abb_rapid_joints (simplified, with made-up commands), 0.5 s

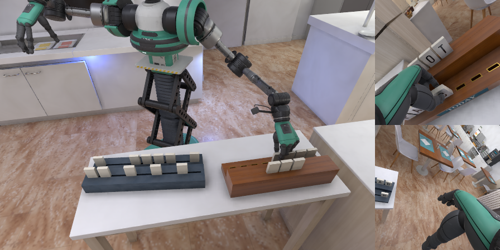R joints 109 62 -74 113 -99 92 -130, 462 -221 466, 0 0 -100, 100 0 0, 96, tips 15 -12 123, 21 106 124, 4 106 125, -13 107 122, -28 104 102. L joints -21 40 44 85 48 -52 -6, 318 685 72, 7 4 -100, -85 -53 -8, 2, tips 15 -35 124, 16 -60 125, 6 -45 63, -10 -43 56, -22 -42 51. Torso joints 339. Base. Camera 985 608 731, -69 -33 -64, -40 92 -4
T_ROB_R: MoveAbsJ [109.3,62.3,-74.1,113.4,-99.2,91.9,-130.4], v10, fine, tool0;
T_ROB_R: g_MoveTo 96.0;
T_ROB_R: Set_thumb [14.9,-12.0,123.1];
T_ROB_R: Set_index [21.1,105.6,124.2];
T_ROB_R: Set_middle [3.9,106.3,125.3];
T_ROB_R: Set_ring [-12.5,106.7,121.6];
T_ROB_R: Set_little [-28.2,104.4,102.2];
T_ROB_L: MoveAbsJ [-21.0,39.6,44.5,84.9,48.0,-52.4,-5.8], v10, fine, tool0;
T_ROB_L: g_MoveTo 2.4;
T_ROB_L: Set_thumb [14.9,-35.2,124.4];
T_ROB_L: Set_index [16.0,-60.1,125.2];
T_ROB_L: Set_middle [6.3,-45.0,63.0];
T_ROB_L: Set_ring [-9.9,-42.8,55.5];
T_ROB_L: Set_little [-21.8,-41.6,50.7];
Set_torso [338.8];
Set_base [0.0,0.0,0.0];

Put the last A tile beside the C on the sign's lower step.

T_ROB_L: g_MoveTo 12.4;
T_ROB_L: Set_thumb [14.9,-27.2,124.3];
T_ROB_L: Set_index [15.0,-67.2,125.2];
T_ROB_L: Set_middle [6.3,-43.3,69.8];
T_ROB_L: Set_ring [-9.9,-41.1,61.4];
T_ROB_L: Set_little [-21.3,-40.0,55.5];
Set_base [0.1,0.0,0.0];
